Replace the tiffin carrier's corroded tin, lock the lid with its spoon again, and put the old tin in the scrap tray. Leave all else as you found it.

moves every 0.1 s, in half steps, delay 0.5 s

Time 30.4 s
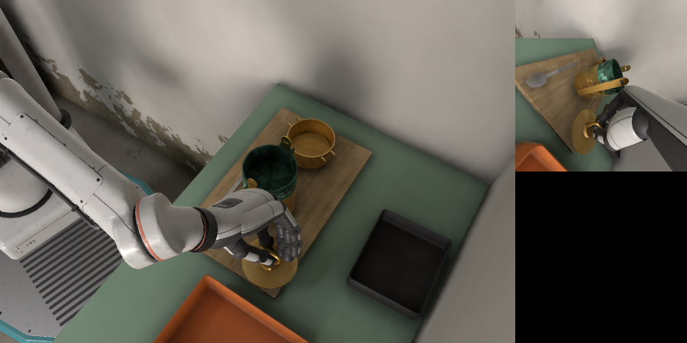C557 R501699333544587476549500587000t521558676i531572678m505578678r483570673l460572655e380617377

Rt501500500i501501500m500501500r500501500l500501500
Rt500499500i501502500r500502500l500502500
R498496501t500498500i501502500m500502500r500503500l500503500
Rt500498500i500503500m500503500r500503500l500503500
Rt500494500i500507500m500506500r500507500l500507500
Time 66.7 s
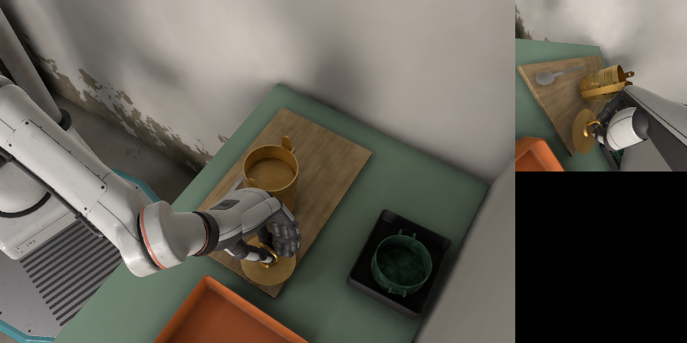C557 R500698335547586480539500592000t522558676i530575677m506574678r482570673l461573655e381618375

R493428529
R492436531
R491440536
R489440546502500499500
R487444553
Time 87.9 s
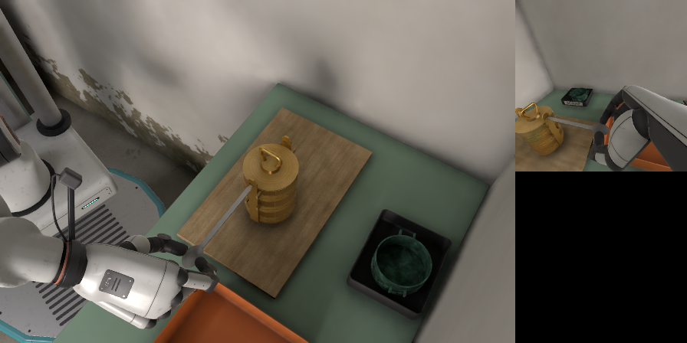C557 R470682325540577550581496441010t525544655i525586657m509564589r486561579l469560572e357610390

hold
R507498513
R517498525
R521498534
R522498538499500498500
R522498538
R524498537
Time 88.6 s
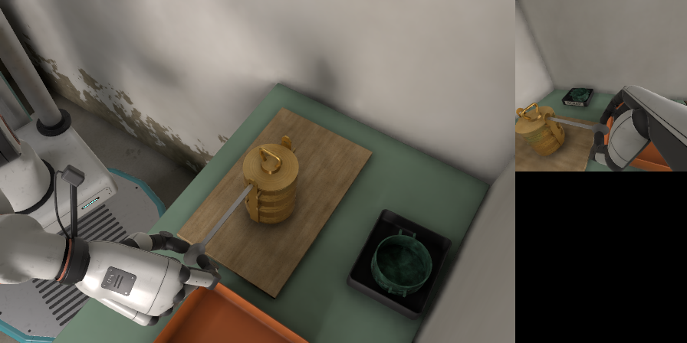C557 R471682325540577550581496441010t525544655i525586657m509564589r486561579l469560572e357610390

R524498537
R524498537
R524498535499500498500
R521498534
R515498527
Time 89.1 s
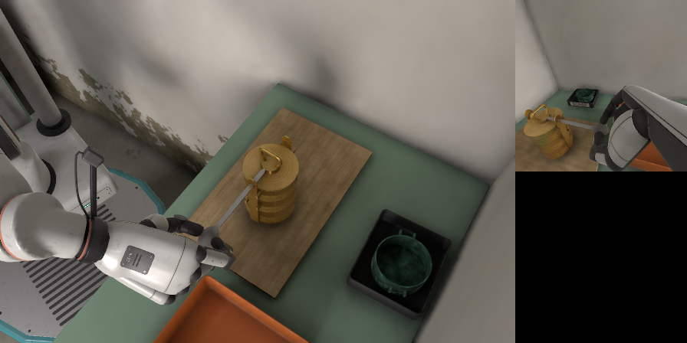C557 R477682334540577550581496441010t525544655i525586657m509564589r486561579l469560572e356610393

R511496518
R505496511
R502498506
hold
hold
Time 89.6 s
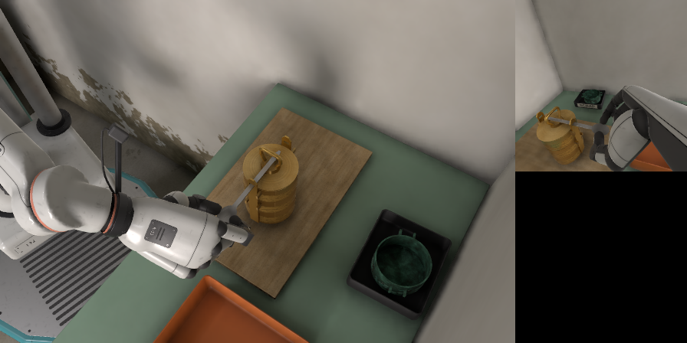C557 R484682344540577549581495441010t525544655i525586657m509564589r486561579l469560572e355610395

hold
R498498501
hold
hold
hold
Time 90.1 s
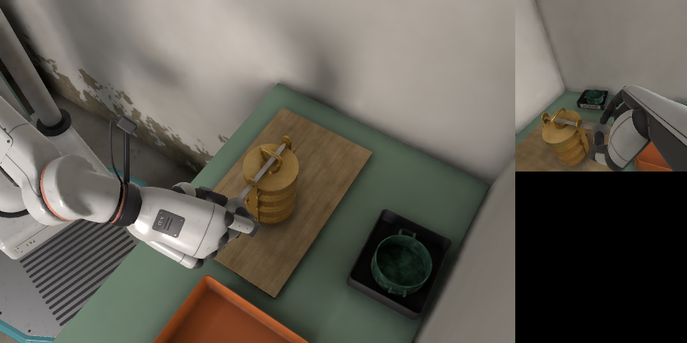C557 R486682347541577549581495441010t525544655i525586657m509564589r486561579l469560572e354610395

hold
R498498501
R501498502
R502498506
R502498508
R502498508
Rt499505499
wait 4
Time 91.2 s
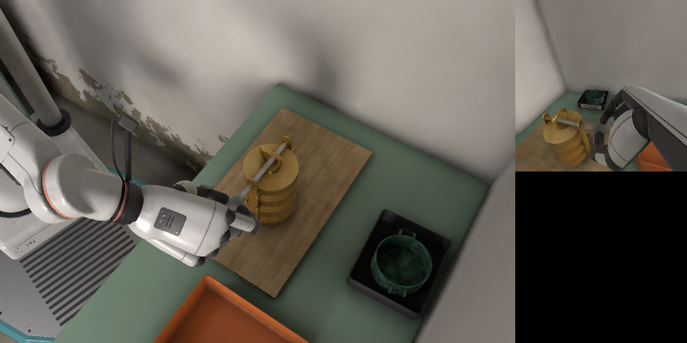C557 R486682347541577549581495441010t525544655i525586657m509564589r486561579l469560572e354610395

R504498507
R510498514500498500500
R510498516
R507498511
hold
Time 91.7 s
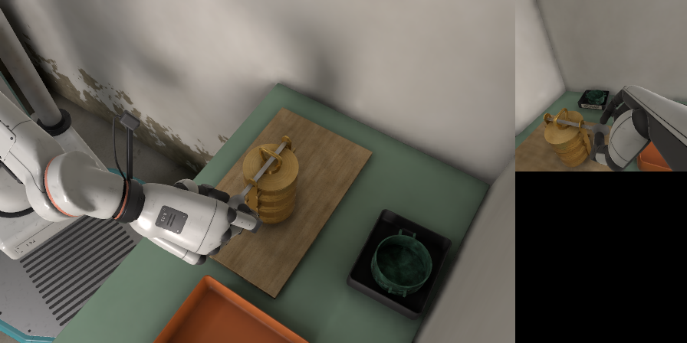C557 R487682348541577549581495441010t524544655i525586657m509564589r486561579l469560572e354610395

R501498504
hold
Rt501506497
hold
hold
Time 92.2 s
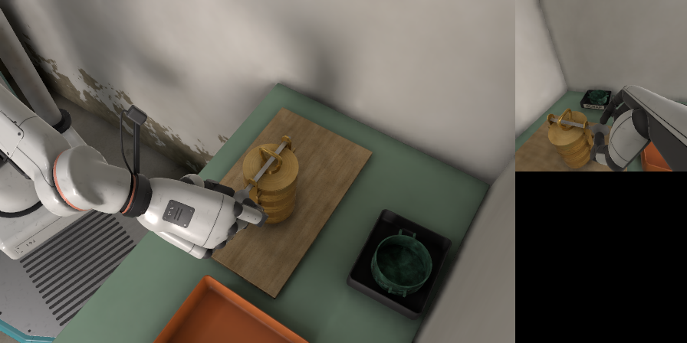C557 R489682351540577550581495442010t524543656i525586657m509564589r486561579l469560572e355610395

Rt500503499i500497499
Rt500500501i500499500
Rt500499500i500501500
Rt500498500i500502500
Rt500497500i500503500
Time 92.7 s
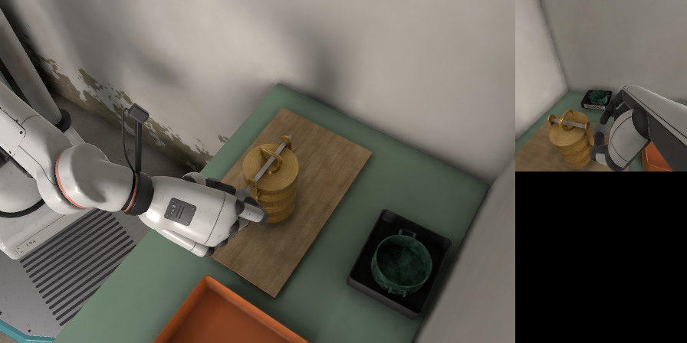C557 R489682351540577550581495442010t524544655i525586657m509564589r486561579l469560572e355610395

Rt500496500i500503500
Rt500495499i499508499m500498507r500498506l501498505
Rt500497499m500499508r500498505l500498504
Rm500499508r500497510l501497508
Rm500500509r500499506l500499505
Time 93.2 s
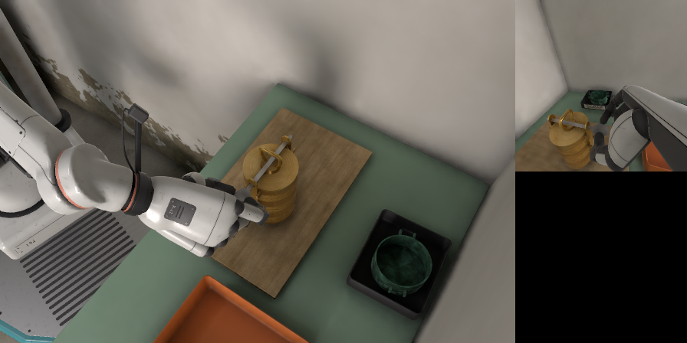C557 R489682351540577550581495442011t524543655i525586657m509564589r486561579l469560572e355610395

R496490499t500501500m500500508r500500505l500500504
R495472495r500500503l500500502
R483452490m500500503r500500503l501500502
R466438488i500499500l501500502
R455436487r500499502l501500502
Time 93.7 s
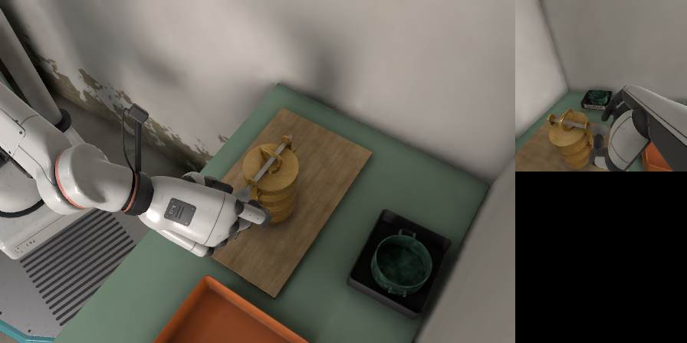C557 R489682351540577550581495442020t524538655i524595656m509562597r486558585l469557577e355610395

R451446488l500499502
R458462490
R469476494l501499501
R482486496
R491492498
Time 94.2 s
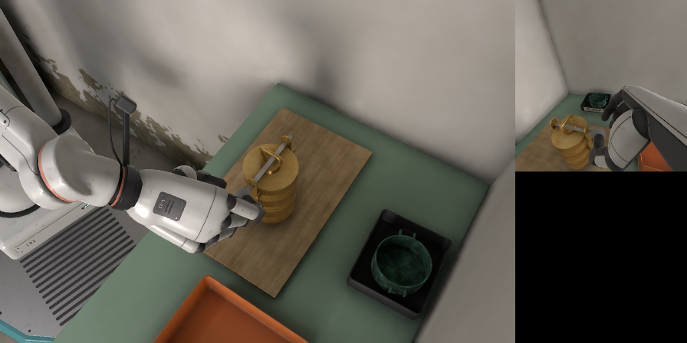C557 R486673350541577550581495442019t524538655i524595656m509562605r486558592l469557582e351610398

R496496499
R496498499
hold
hold
hold
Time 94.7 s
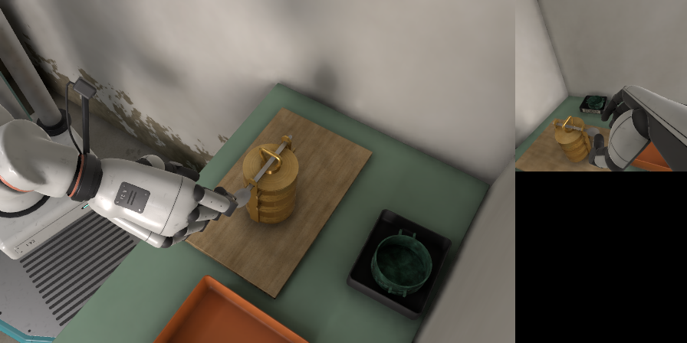C557 R477664348541577549581495441018t524539655i524595656m509562605r486557594l470556584e346610402

hold
hold
hold
hold
hold
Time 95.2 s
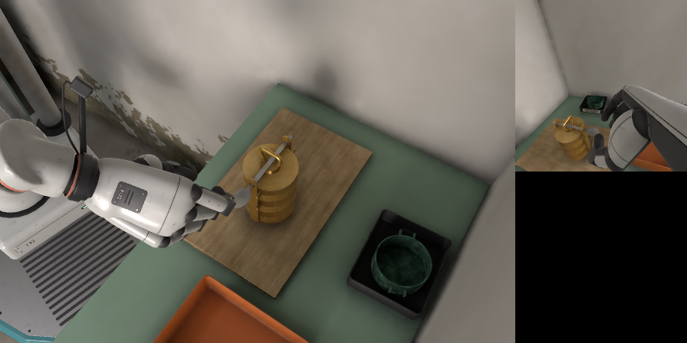C557 R476663347540577550581495442018t524539655i524595656m509562605r486557594l470555585e346610402

hold
hold
hold
hold
hold
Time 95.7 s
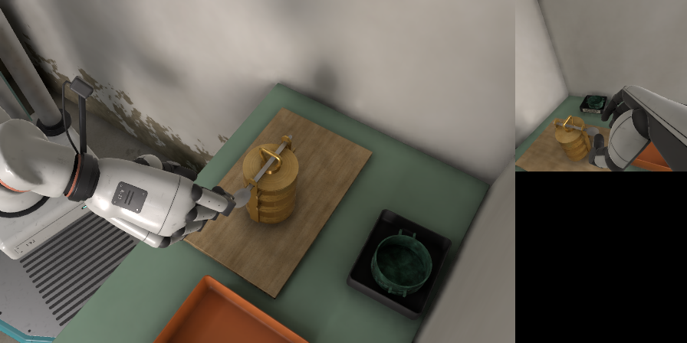C557 R476663347540577550581495442018t524539655i524595656m509562605r486557594l470555585e346610402

done
